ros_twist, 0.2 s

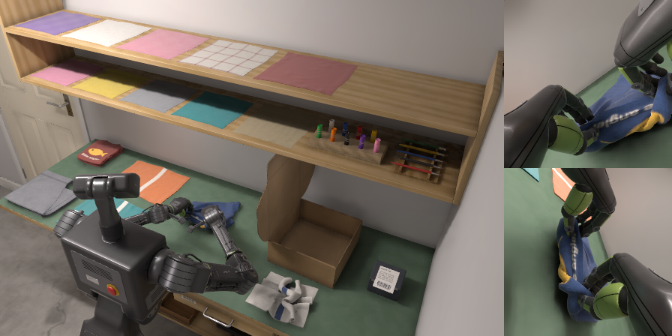R 562 6 63, 36 -1 -93, 58 79 21, 1, tips 17 41 124, 22 58 126, 4 56 126, -12 50 122, -28 52 109. L 562 131 69, 45 -3 -89, -89 -1 -45, 4, tips 18 -40 123, 21 -59 125, 4 -58 125, -13 -54 121, -28 -55 109. Base. Camera -623 -812 1384, 72 38 -58, 46 -89 0

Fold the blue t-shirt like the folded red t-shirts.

right_twist: {linear: {x: -0.131, y: 0.000, z: -0.064}, angular: {x: 0.02, y: 0.08, z: 0.01}}
right_gripper: {position: 0.000}
right_thumb: {thumb_x: 0.000, thumb_y: 0.000, thumb_z: 0.000}
right_index: {index_x: 0.000, index_y: 0.000, index_z: 0.000}
right_middle: {middle_x: 0.000, middle_y: 0.000, middle_z: 0.000}
right_ring: {ring_x: 0.000, ring_y: 0.000, ring_z: 0.000}
right_little: {little_x: 0.000, little_y: 0.000, little_z: 0.000}
left_twist: {linear: {x: -0.129, y: 0.000, z: -0.065}, angular: {x: 0.01, y: 0.02, z: 0.00}}
left_gripper: {position: 0.000}
left_thumb: {thumb_x: 0.000, thumb_y: 0.000, thumb_z: 0.000}
left_index: {index_x: 0.000, index_y: 0.000, index_z: 0.000}
left_middle: {middle_x: 0.000, middle_y: 0.000, middle_z: 0.000}
left_ring: {ring_x: 0.000, ring_y: 0.000, ring_z: 0.000}
left_little: {little_x: 0.000, little_y: 0.000, little_z: 0.000}
cmd_vel: {linear: {x: 0.000, y: 0.000}, angular: {z: 0.00}}
